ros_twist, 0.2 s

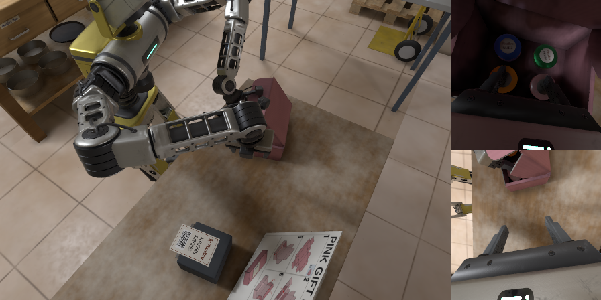R 481 -226 202, -1 29 -96, 100 5 0, 76. L 466 -2 40, 58 1 -81, 2 -100 0, 79. Base. Camera 552 -661 846, -17 54 -82, 96 27 -2

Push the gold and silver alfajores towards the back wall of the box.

right_twist: {linear: {x: 0.000, y: 0.000, z: 0.000}, angular: {x: 0.00, y: 0.00, z: 0.00}}
right_gripper: {position: 0.076}
left_twist: {linear: {x: 0.033, y: 0.000, z: -0.001}, angular: {x: 0.01, y: -0.25, z: -0.01}}
left_gripper: {position: 0.079}
cmd_vel: {linear: {x: 0.000, y: 0.000}, angular: {z: 0.00}}
